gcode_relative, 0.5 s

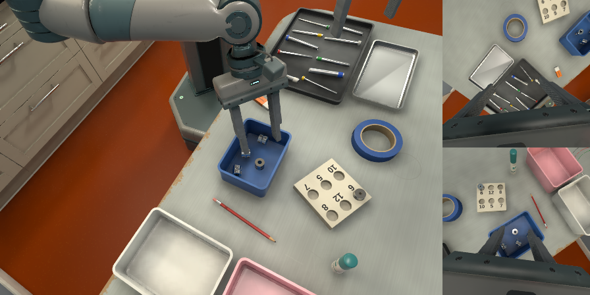R 734 -116 127, 35 0 -94, 0 -100 0, 64. L 596 204 217, 0 0 -100, 0 -100 0, 128. Camera 1022 -264 657, -50 11 -86, 37 93 -10

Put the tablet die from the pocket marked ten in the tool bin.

T1 G91 G1 X0.0 Y-0.3 Z5.0
